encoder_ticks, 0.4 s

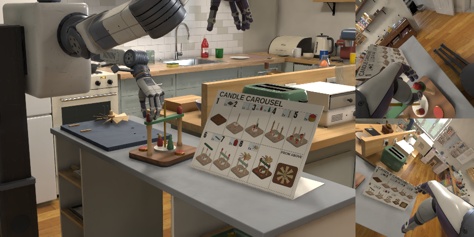R joints 23 101 13 119 99 -84 31, 409 -395 506, 0 0 -100, 100 0 0, 96, tips 15 -12 123, 21 106 124, 4 106 125, -13 107 122, -28 104 102. L joints 71 37 -88 115 80 -52 -15, 405 -1 174, 0 0 -100, 0 100 0, 36, tips 15 -22 125, 24 -72 125, 7 -72 125, -10 -40 66, -22 -39 60. Torso joints 842. Base. Camera -543 -1424 563, 59 78 -23, 80 -60 0
2309,3201,2200,3401,3176,1094,2402,96,15,-12,123,21,106,124,4,106,125,-13,107,122,-28,104,102,2851,2468,1044,3362,2961,1462,1880,36,15,-22,125,24,-72,125,7,-72,125,-10,-40,66,-22,-39,60,842,0,0,2048

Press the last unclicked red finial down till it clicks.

2309,3201,2200,3401,3176,1094,2402,96,15,-12,123,21,106,124,4,106,125,-13,107,122,-28,104,102,2850,2468,1044,3361,2960,1463,1880,26,15,-28,125,24,-68,125,7,-68,125,-10,-40,66,-21,-39,60,842,0,0,2048
